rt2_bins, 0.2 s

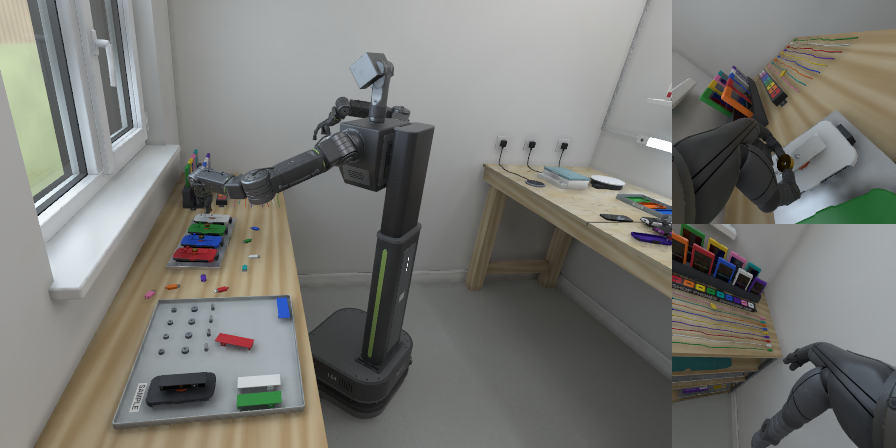R 482 -266 1082, 0 -1 -100, 100 0 0, 81, tips 13 -11 103, 20 90 104, 5 89 105, -8 34 55, -18 33 50. L 556 389 867, 0 0 -100, -72 69 0, 8, tips 14 -24 90, 15 -52 92, 5 -37 54, -8 -35 48, -18 -34 44. Base. Camera -651 1342 1525, 48 -77 -42, -82 -56 8

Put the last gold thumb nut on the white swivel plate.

0 128 128 128 128 128 128 2 128 128 128 128 128 128 128 128 128 128 128 128 128 128 128 128 127 127 128 128 127 255 128 128 128 128 128 128 128 128 128 128 128 128 128 128 128 128 128 128
